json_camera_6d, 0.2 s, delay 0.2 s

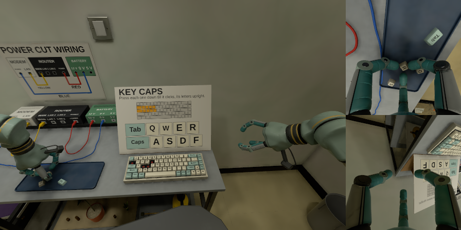R 284 93 549, -44 23 87, -84 -45 -31, 56, tips 0 -36 147, 31 18 147, -31 18 146. L -494 231 562, 0 80 60, 72 41 -56, 23, tips 0 20 133, 17 -9 132, -17 -10 132. Base. Camera 535, 0 -80 -60
{"right": {"position": [0.284, 0.093, 0.549], "rotation": [-0.314, 0.864, -0.393, -0.841, -0.446, -0.308], "gripper": 0.056, "thumb": [0.000, -0.036, 0.147], "index": [0.031, 0.018, 0.147], "middle": [-0.031, 0.018, 0.146]}, "left": {"position": [-0.494, 0.231, 0.562], "rotation": [0.694, -0.433, 0.575, 0.720, 0.414, -0.556], "gripper": 0.023, "thumb": [0.000, 0.020, 0.133], "index": [0.017, -0.009, 0.132], "middle": [-0.017, -0.010, 0.132]}, "base": [0.000, 0.000, 0.000]}

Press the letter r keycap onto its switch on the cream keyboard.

{"right": {"position": [0.285, 0.093, 0.549], "rotation": [-0.314, 0.864, -0.392, -0.841, -0.446, -0.308], "gripper": 0.056, "thumb": [0.000, -0.036, 0.147], "index": [0.031, 0.018, 0.147], "middle": [-0.031, 0.018, 0.146]}, "left": {"position": [-0.495, 0.235, 0.565], "rotation": [0.694, -0.434, 0.575, 0.720, 0.416, -0.555], "gripper": 0.015, "thumb": [0.000, 0.014, 0.133], "index": [0.013, -0.007, 0.132], "middle": [-0.013, -0.007, 0.132]}, "base": [0.000, 0.000, 0.000]}
